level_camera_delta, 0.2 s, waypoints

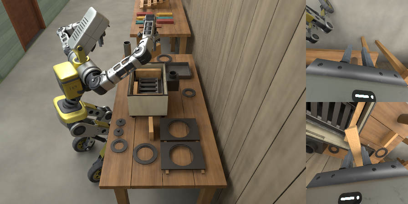R -5 736 1340, 7 99 11, -65 -4 76, 25. L -432 863 1642, 0 100 0, 17 0 99, 29. Base. Camera 1065, 0 68 73, 100 1 0

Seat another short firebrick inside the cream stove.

R512495468495471498475 L500500500 B500500500
